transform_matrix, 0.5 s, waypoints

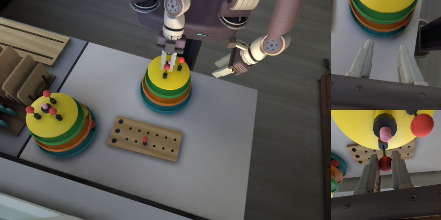R 345 -46 245, 35 -1 -94, 0 100 0, 22. L 315 147 245, -8 -53 -84, -99 14 0, 40. Base. Camera 837 -24 887, -44 0 -90, -16 98 8
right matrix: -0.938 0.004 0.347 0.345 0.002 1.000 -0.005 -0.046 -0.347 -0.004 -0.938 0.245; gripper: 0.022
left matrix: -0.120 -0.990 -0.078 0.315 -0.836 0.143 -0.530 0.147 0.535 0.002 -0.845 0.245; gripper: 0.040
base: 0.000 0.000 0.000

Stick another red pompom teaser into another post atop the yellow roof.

right matrix: -0.944 0.005 0.331 0.345 0.004 1.000 -0.003 -0.047 -0.331 -0.002 -0.944 0.235; gripper: 0.013
left matrix: -0.118 -0.990 -0.078 0.317 -0.837 0.141 -0.528 0.147 0.534 0.003 -0.845 0.245
